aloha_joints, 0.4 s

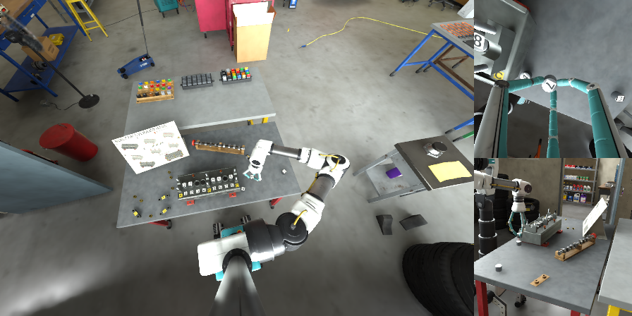R joints 77 61 -93 117 -103 80 -27, 393 -217 117, 0 0 -100, -11 -99 0, 25, tips 0 -28 199, 12 7 199, -12 8 199. Torso joints 438. Base. Camera 43 -25 1144, 45 -10 -89, -23 -97 0
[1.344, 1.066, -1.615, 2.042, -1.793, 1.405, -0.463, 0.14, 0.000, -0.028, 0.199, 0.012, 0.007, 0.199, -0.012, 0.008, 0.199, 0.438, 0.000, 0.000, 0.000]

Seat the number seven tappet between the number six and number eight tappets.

[1.529, 0.874, -1.553, 2.032, -1.615, 1.572, -0.929, 0.06, 0.000, -0.010, 0.194, -0.009, -0.006, 0.190, 0.008, -0.005, 0.190, 0.438, 0.000, 0.000, 0.000]
